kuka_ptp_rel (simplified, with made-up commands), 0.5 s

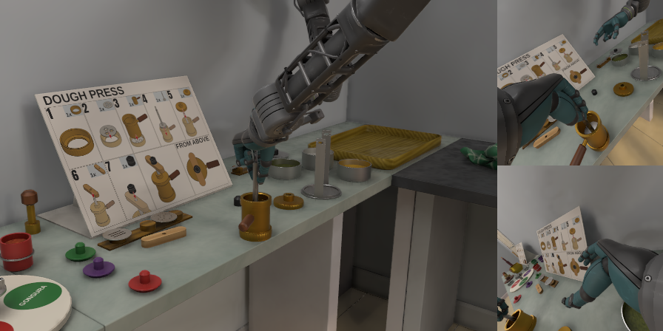R joints -54 47 -48 109 67 60 21, 88 -155 940, 56 70 -44, 78 -63 0, 80, tips 15 -1 124, 24 94 125, 7 94 125, -10 40 66. L joints 28 69 -90 112 121 -17 -85, 222 168 892, -12 -25 -96, -24 95 -21, 0, tips 14 -38 124, 23 -46 123, 10 -57 126, -10 -43 56. Torso joints 556. Base. Camera 530 1165 1215, -27 -92 -28, -96 28 1

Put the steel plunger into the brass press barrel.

R: GRIP(80.3)
L: PTP_REL {A1 -2.29, A2 -1.58, A3 1.74, A4 -2.57, A5 1.89, A6 -0.49, A7 -2.99}
L: SET_middle({middle_x -0.5, middle_y 1.4, middle_z -0.3})
